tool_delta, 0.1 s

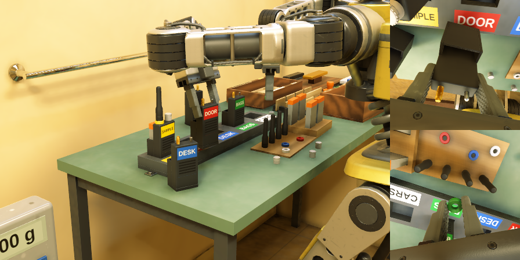R 212 335 1372, 1 100 -1, -9 -1 -100, 20. L 30 333 1196, 26 93 -28, 73 0 69, 58. Base. Camera 1276, 0 31 95, 100 0 0

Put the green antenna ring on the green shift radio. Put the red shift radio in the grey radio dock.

R451479487501499529480 L548510481496500490490 B500500500
